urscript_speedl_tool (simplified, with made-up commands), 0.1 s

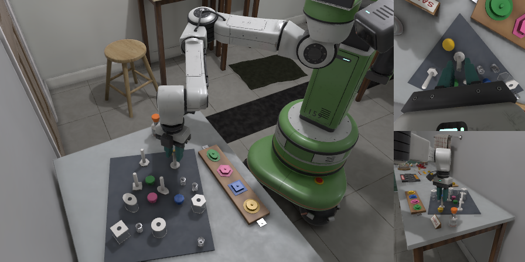R -66 738 645, 0 100 0, 89 0 -45, 27. Base. Camera 802, 0 70 71, 100 -1 0

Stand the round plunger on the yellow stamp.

speedl(in_tool([0.000, 0.001, 0.013, 0.00, 0.00, 0.00]), a=5)
rq_move(233)
set_base([0.000, 0.000, 0.00])
